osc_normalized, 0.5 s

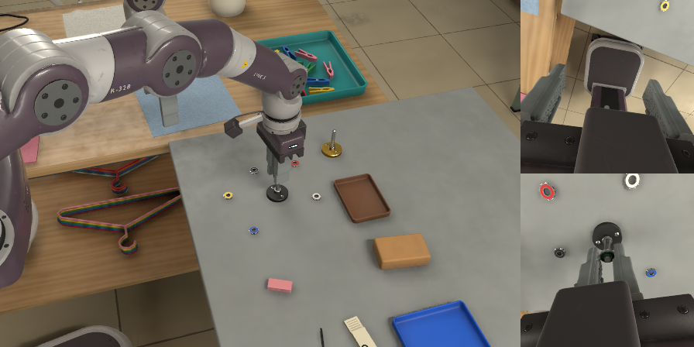R 574 -31 63, -1 0 -100, 1 -100 0, 17. L 400 106 195, 0 0 -100, 0 -100 0, 94. Camera 199 -712 850, 31 63 -71, 90 -44 1

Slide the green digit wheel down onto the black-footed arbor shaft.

[0.001, 0.000, -0.186, 0.000, 0.000, 0.000, 0.83, 0.002, 0.001, -0.001, 0.000, 0.000, 0.000, -1.00]
